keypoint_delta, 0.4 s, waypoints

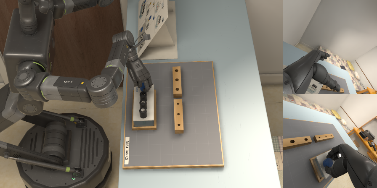R -94 1532 1293, 0 100 0, 55 0 -84, 25, tips 13 25 124, 24 65 125, 6 66 125, -10 43 56, -22 42 51. L -22 1223 1636, 22 24 -95, -97 -5 -24, 96, tips 15 12 123, 21 -106 124, 4 -106 125, -13 -107 122, -28 -104 102. Base. Camera 1637, -5 77 63, 100 7 0

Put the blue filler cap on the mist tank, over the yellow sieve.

R501500500477501485518501516t500497500i500503500m500502500r500500500l501500500 L500500501500500500500500500 B500500500
